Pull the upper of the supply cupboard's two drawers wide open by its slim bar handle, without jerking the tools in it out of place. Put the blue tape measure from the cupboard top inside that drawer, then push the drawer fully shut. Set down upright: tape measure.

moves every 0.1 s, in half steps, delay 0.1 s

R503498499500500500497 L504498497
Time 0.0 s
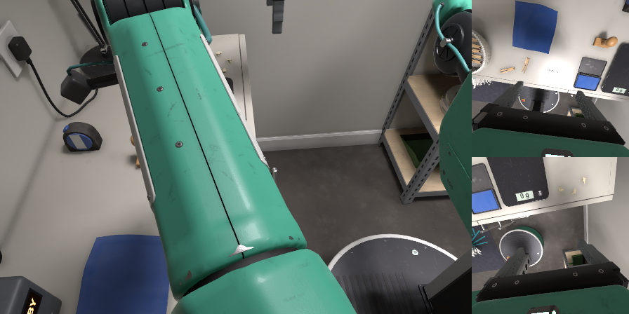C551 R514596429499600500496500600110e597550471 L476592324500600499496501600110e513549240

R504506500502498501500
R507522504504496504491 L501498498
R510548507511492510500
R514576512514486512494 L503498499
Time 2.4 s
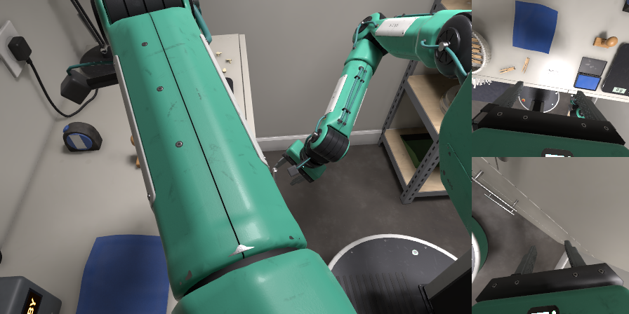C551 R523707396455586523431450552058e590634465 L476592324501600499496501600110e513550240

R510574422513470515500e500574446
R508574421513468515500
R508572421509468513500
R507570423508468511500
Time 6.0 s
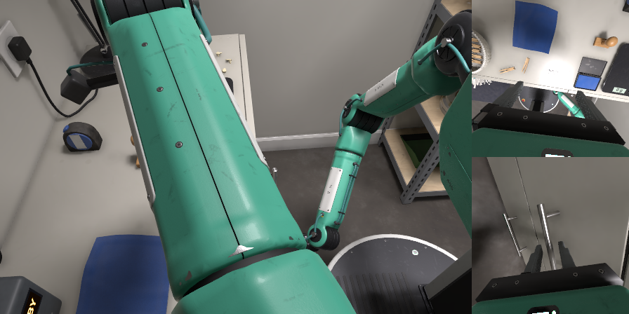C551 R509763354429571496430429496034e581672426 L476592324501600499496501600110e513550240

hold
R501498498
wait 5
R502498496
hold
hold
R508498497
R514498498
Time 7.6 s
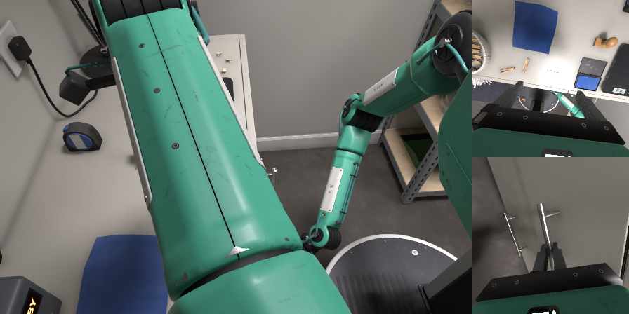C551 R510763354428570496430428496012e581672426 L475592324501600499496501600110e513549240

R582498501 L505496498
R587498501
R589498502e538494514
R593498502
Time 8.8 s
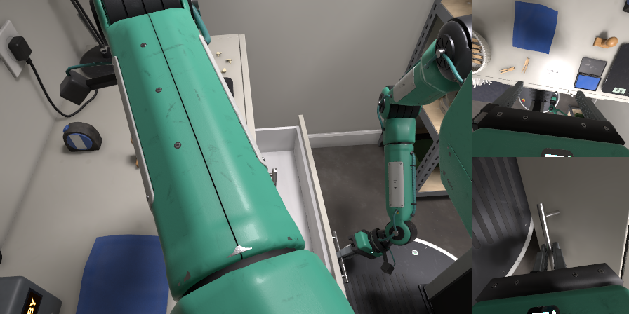C551 R567763357429570496430429496012e608669433 L476592324501600499496501600110e513550240

R602496506e544492502
R604496507e545492500
R598496506e541492498
R589496506e537492498
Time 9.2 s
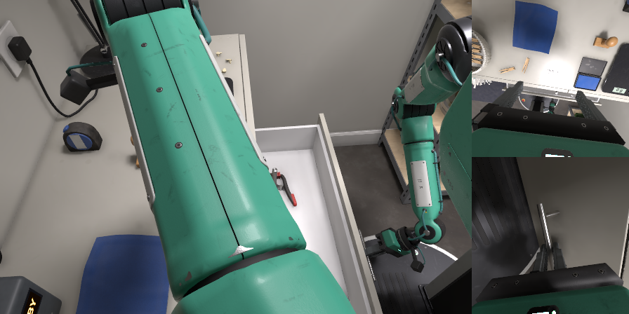C551 R584763357429570496430428496012e618668432 L476592324501600499496501600110e513550240

R573496505e530494497
R558496504e523494498
R540496504501502498500
R527496504
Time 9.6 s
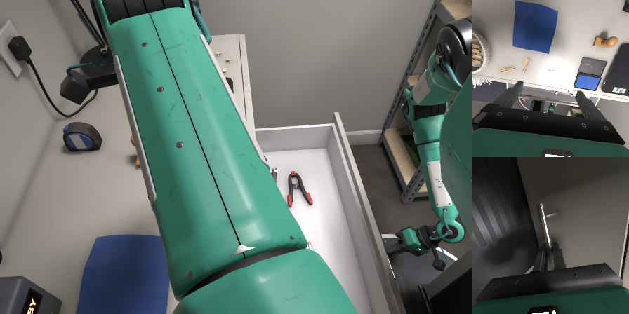C551 R600763358429570496430429496012e624667431 L476592324501600499496501600110e513550240

R516496504
hold
hold
R512494504501502498522
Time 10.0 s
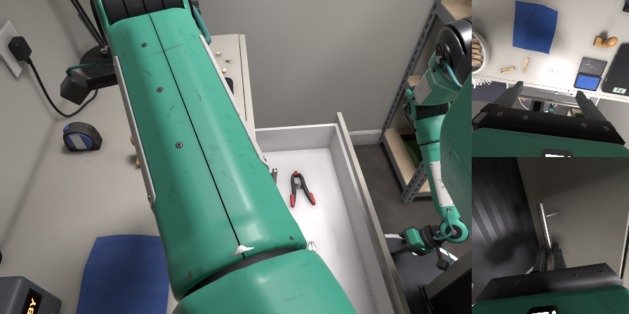C551 R602763358429570496430429496012e625667431 L476592324501600499496501600110e513550240

R513492504
R510490503
R506492501
R509490500
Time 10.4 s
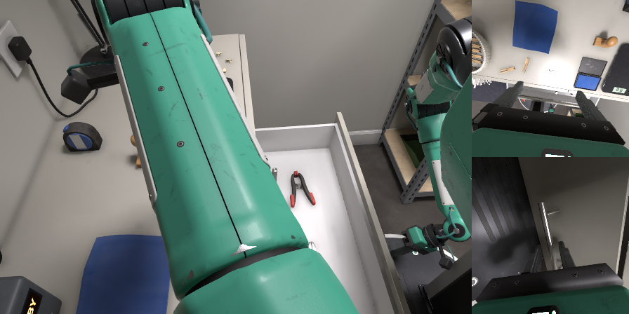C551 R604762359429571497429429496034e626666432 L476592324500600499496501600110e513550240

R515482501
R526460506496502498500
R533438514494506495500
R527424527487512489500
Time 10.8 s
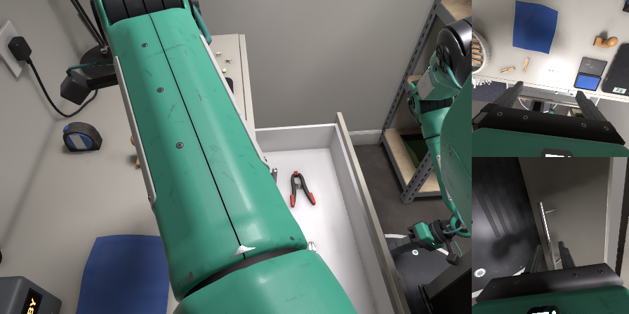C551 R608755360430572496428430499034e628663434 L476592324501600499496501600110e513550240

R514416536482518487500e491444567
R499416542481520484500
R485418544480522481503
R468422551480524481500
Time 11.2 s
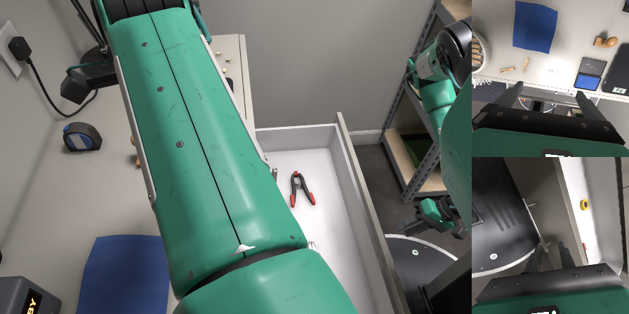C551 R610738368439579495422440517034e627652448 L476592324501600499496501600110e513550240

R453432555482526482500
R437444556486526484500
R425452557488526483504
R416460557490526484500
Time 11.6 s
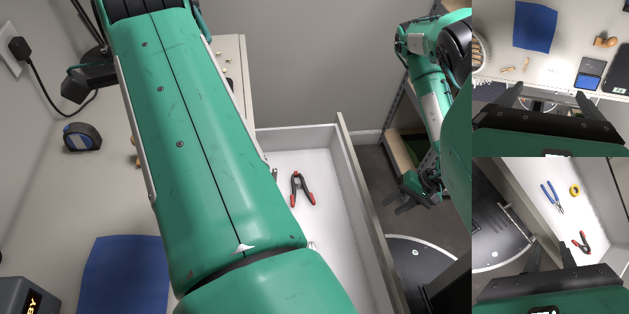C551 R601725378448585496419453536037e618636462 L476592324501600499496501600110e513550240

R413468553494524486503
R412474552495522487500
R409476553497522487503
R409478553497522487500
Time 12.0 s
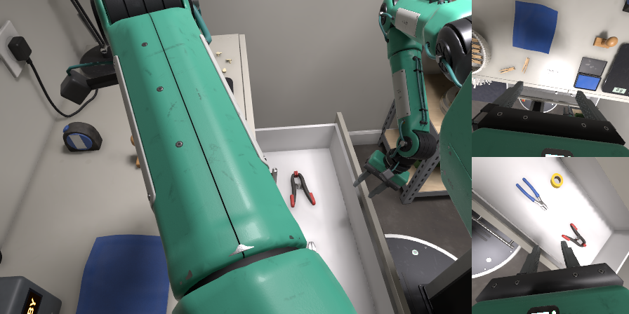C551 R579718392460591500424467555047e606621471 L476592324501600499496501600110e513550240

R410478551495522487503
R411476549495522488500
R411472549495522488503
R412464548495522488500
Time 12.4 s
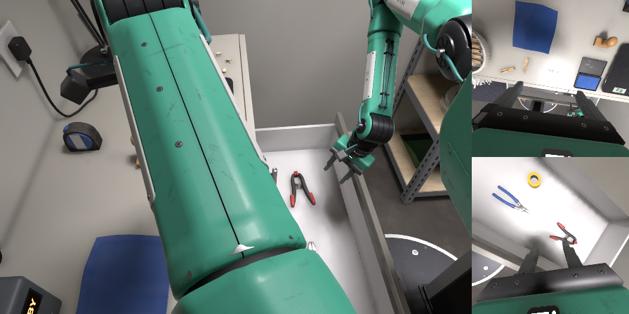C551 R559713403469595502432476569053e597608475 L476592324501600499496501600110e513549240

R414454542493522487503
R419442533492522489500
R424430523490520493503
R433420514487520494500
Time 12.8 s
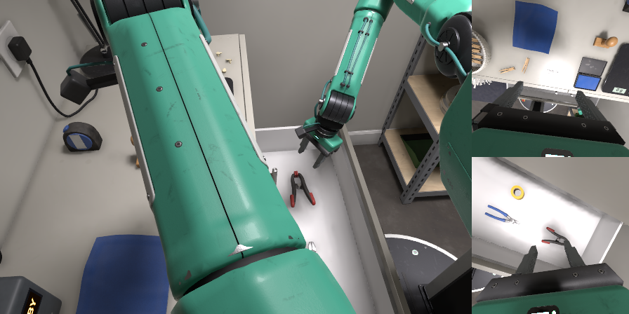C551 R540702412477597501442486581059e592597477 L476592324501600499496501600110e513549240

R440412508487520496503
R449404499486518497500
R458400490485516499500
R460396487486516502500
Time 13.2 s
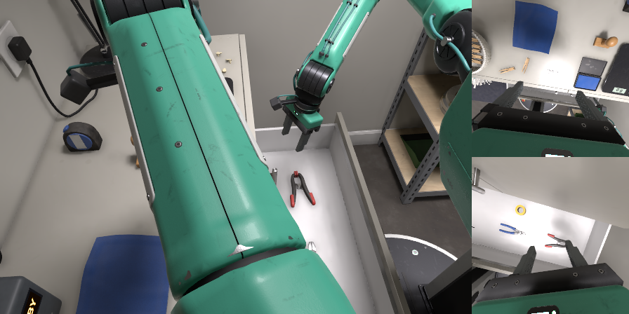C551 R527682413480598494454496589062e592585477 L476592324501600499496501600110e513549240

R462396486486514502505
R465396485485514499500e516474499
R465394485485516499500e513488497
R462396486486516502500
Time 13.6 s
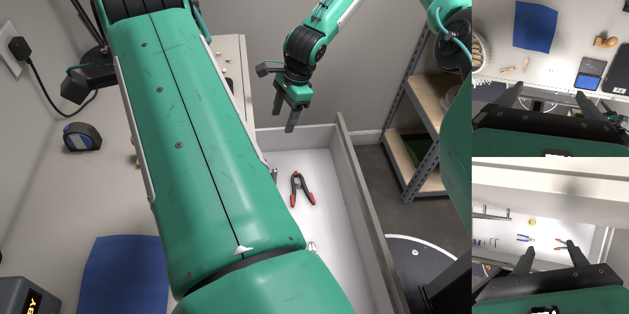C551 R518659410478596485465507593067e595575477 L476592324501600499496501600110e513550240

R462396486486514502505
R461398485485514499500
R457400483487516500500
R446406482488516501500
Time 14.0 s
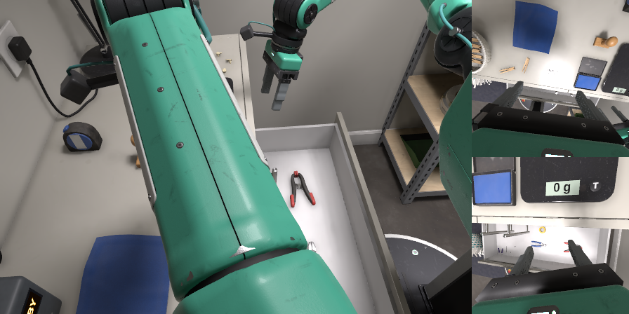C551 R510636407476594477476517596072e597575477 L476592324500600499496501600110e513550240

R436412480491514500503e411624494
R424426478494512499500e372638470
R413438473498510499500e350618450
R404456468501510498500
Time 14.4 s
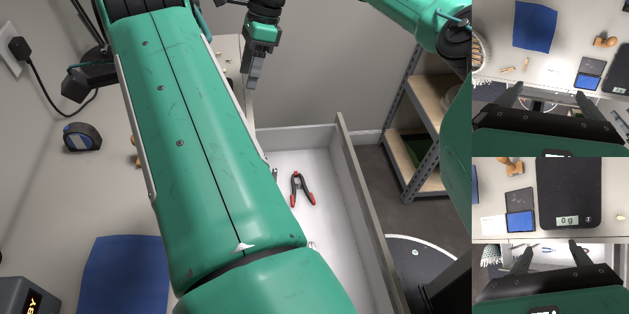C551 R495617403474593473485524596075e579598475 L476592324500600499496501600110e513550240

R399466465504508500500
R395482464507506499500e378516435
R394494465510506498500e394494439
R393500467512504499500e404490437
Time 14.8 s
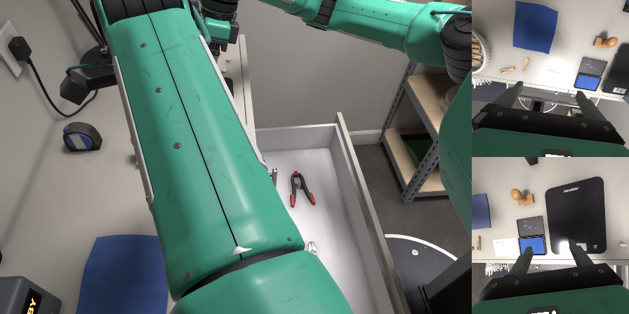C551 R473611396474594477490521597075e550609461 L476592324501600499496501600110e513549240

R392504466512504499500e412474439
R394504465513504500500e419470438
R393502467513504500500
R394504465512504499500
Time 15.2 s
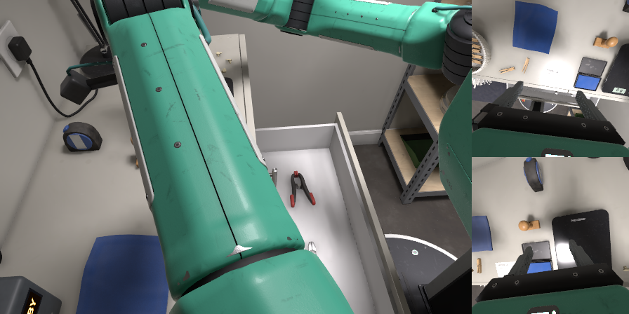C551 R450611389475596485493513599075e531604448 L476592324501600499496501600110e513549240

R392504466512504499500
R393504467513504500500
R396504466513504502500
R408504470511502501500
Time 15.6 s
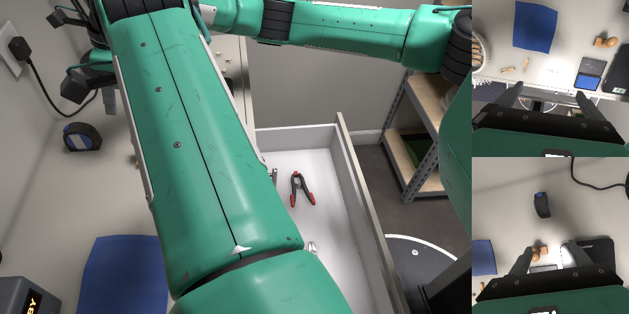C551 R427612382477597493496506600075e515598429 L476592324501600499496501600110e513549240

R419502473509502500500
R443502480508502502500
R468502488505502503500
R487502496504502502500
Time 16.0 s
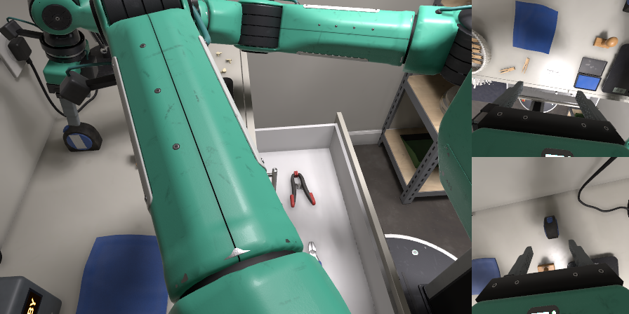C551 R411613377478598498497501600075e506591412 L476592324501600499496501600110e513549240

hold
hold
hold
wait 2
R504498497
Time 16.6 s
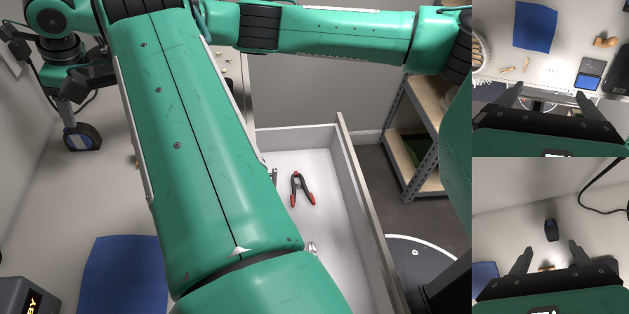C551 R410613377477597499497500600075e505590409 L476592324501600499496501600110e513549240

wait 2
R500508500
R495522502500500500494
R487544503
R483562503500502500494e495516484
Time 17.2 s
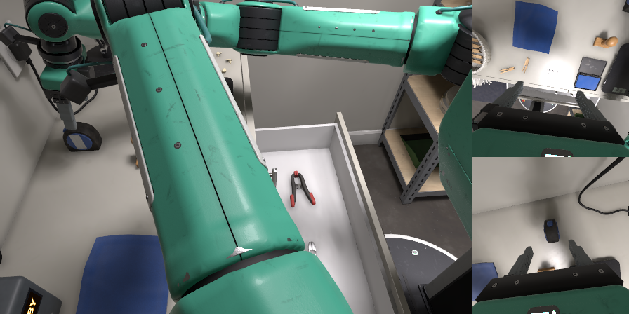C551 R409615377477597499497500600069e505591409 L476592324501600499496501600110e513549240

R483570503
R486564502502502501497
R488556501
R491544500
